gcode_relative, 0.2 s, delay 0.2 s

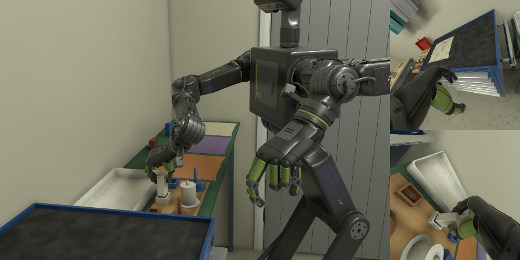R 466 49 81, -15 -38 -91, 90 -43 3, 20, tips 16 29 124, 23 64 125, 7 64 125, -10 43 56, -22 42 51. L 331 529 237, 1 0 -100, -99 -17 -1, 64, tips 15 -7 125, 24 -86 125, 6 -86 125, -10 -40 66, -22 -39 60. Base. Camera 620 1065 532, -24 -93 -28, -97 26 -2

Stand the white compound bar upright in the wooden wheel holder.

T1 G91 G1 X-0.1 Y-0.2 Z-4.0 A0.0 B0.0 C0.0 S5.3
